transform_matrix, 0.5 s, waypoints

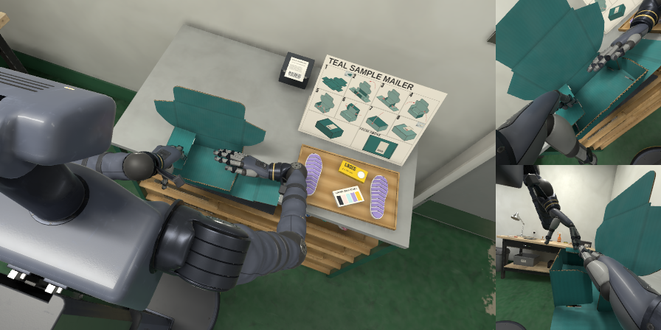R 408 -157 860, -42 60 -68, 26 80 54, 29, tips 55 104 74, 26 141 100, 4 153 102, -18 145 97, -39 120 89. L 342 14 926, -1 -1 -100, -99 10 1, 96, tips 15 12 123, 21 -104 125, 3 -106 125, -13 -107 122, -28 -104 102. Base. Camera -39 -268 1856, 46 7 -88, 32 -94 10
right matrix: -0.871 0.259 -0.417 0.408 -0.049 0.799 0.599 -0.157 0.488 0.543 -0.683 0.860; gripper: 0.029; thumb: 0.055 0.104 0.074; index: 0.026 0.141 0.100; middle: 0.004 0.153 0.102; ring: -0.018 0.145 0.097; little: -0.039 0.120 0.089
left matrix: -0.101 -0.995 -0.012 0.342 -0.995 0.101 -0.006 0.014 0.007 0.011 -1.000 0.926; gripper: 0.096; thumb: 0.015 0.012 0.123; index: 0.021 -0.104 0.125; middle: 0.003 -0.106 0.125; ring: -0.013 -0.107 0.122; little: -0.028 -0.104 0.102
base: 0.000 0.000 0.000

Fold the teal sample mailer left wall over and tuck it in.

right matrix: -0.845 0.288 -0.451 0.405 -0.046 0.801 0.597 -0.157 0.533 0.525 -0.664 0.852; index: 0.026 0.144 0.096; middle: 0.004 0.154 0.102; ring: -0.017 0.145 0.097; little: -0.042 0.121 0.087
left matrix: -0.101 -0.995 -0.013 0.343 -0.995 0.101 -0.005 0.014 0.007 0.013 -1.000 0.925; index: 0.021 -0.106 0.124
